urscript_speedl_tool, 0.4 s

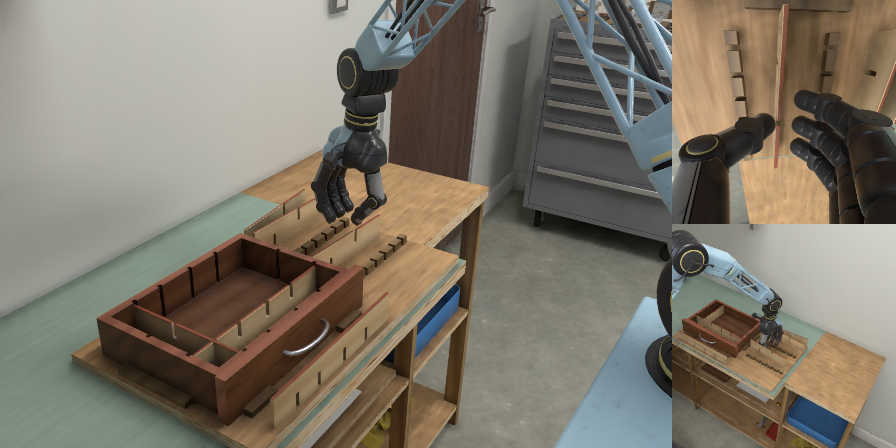R 31 576 1192, -10 99 6, -81 -11 58, 17, tips 0 -21 176, 30 19 178, 0 19 178, -30 19 178. Base. Camera 700, 1 45 89, 100 -1 0

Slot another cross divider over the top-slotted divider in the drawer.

speedl(in_tool([-0.003, -0.001, 0.006, 0.00, 0.00, 0.03]), a=5)
rq_move(227)
set_thumb([0.000, 0.000, 0.000])
set_index([0.000, 0.000, 0.000])
set_middle([0.000, 0.000, 0.000])
set_ring([0.000, 0.000, 0.000])
set_base([0.000, 0.000, 0.000])
